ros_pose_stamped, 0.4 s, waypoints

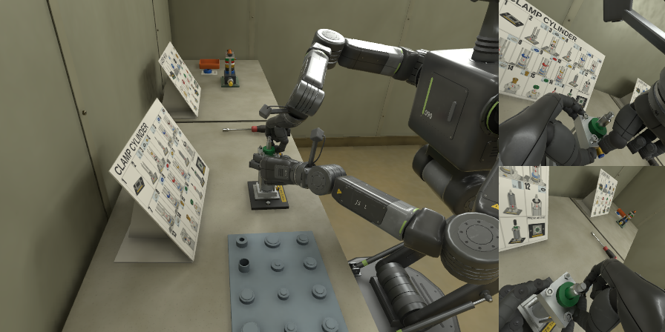R 521 -54 147, 0 0 -100, 33 -94 0, 0, tips 17 36 105, 19 58 106, 6 43 69, -10 40 62, -21 40 55. L 543 -8 146, -1 -94 -34, -100 1 0, 52, tips 15 -14 124, 23 -80 125, 6 -81 125, -10 -43 56, -22 -42 51. Base. Camera 682 779 614, -9 -85 -53, -100 9 2
right_pose: {position: {x: 0.5209, y: -0.0543, z: 0.1474}, orientation: {x: 0.985, y: 0.170, z: -0.001, w: 0.001}}
right_gripper: {position: 0.0000}
right_thumb: {thumb_x: 0.0172, thumb_y: 0.0364, thumb_z: 0.1046}
right_index: {index_x: 0.0186, index_y: 0.0585, index_z: 0.1056}
right_middle: {middle_x: 0.0064, middle_y: 0.0434, middle_z: 0.0690}
right_ring: {ring_x: -0.0097, ring_y: 0.0404, ring_z: 0.0615}
right_little: {little_x: -0.0215, little_y: 0.0399, little_z: 0.0555}
left_pose: {position: {x: 0.5433, y: -0.0083, z: 0.1461}, orientation: {x: 0.577, y: -0.579, z: 0.405, w: 0.408}}
left_gripper: {position: 0.0518}
left_thumb: {thumb_x: 0.0149, thumb_y: -0.0138, thumb_z: 0.1243}
left_index: {index_x: 0.0234, index_y: -0.0805, index_z: 0.1253}
left_middle: {middle_x: 0.0058, middle_y: -0.0806, middle_z: 0.1255}
left_ring: {ring_x: -0.0100, ring_y: -0.0426, ring_z: 0.0559}
left_little: {little_x: -0.0218, little_y: -0.0418, little_z: 0.0508}
base: {forward: 0.0000, left: 0.0000, turn_left: 0.000}

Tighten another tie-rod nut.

right_pose: {position: {x: 0.5232, y: -0.0569, z: 0.1466}, orientation: {x: 0.836, y: 0.549, z: -0.001, w: -0.002}}
right_gripper: {position: 0.0015}
right_thumb: {thumb_x: 0.0172, thumb_y: 0.0347, thumb_z: 0.1051}
right_index: {index_x: 0.0186, index_y: 0.0584, index_z: 0.1063}
right_middle: {middle_x: 0.0064, middle_y: 0.0435, middle_z: 0.0697}
right_ring: {ring_x: -0.0098, ring_y: 0.0405, ring_z: 0.0623}
right_little: {little_x: -0.0211, little_y: 0.0398, little_z: 0.0551}
left_pose: {position: {x: 0.5431, y: -0.0092, z: 0.1459}, orientation: {x: 0.581, y: -0.580, z: 0.403, w: 0.405}}
left_gripper: {position: 0.0369}
left_thumb: {thumb_x: 0.0174, thumb_y: -0.0507, thumb_z: 0.1143}
left_index: {index_x: 0.0218, index_y: -0.0608, index_z: 0.1215}
left_middle: {middle_x: 0.0053, middle_y: -0.0633, middle_z: 0.1213}
left_ring: {ring_x: -0.0105, ring_y: -0.0421, ring_z: 0.0565}
left_little: {little_x: -0.0211, little_y: -0.0410, little_z: 0.0514}
base: {forward: 0.0006, left: -0.0002, turn_left: 0.000}
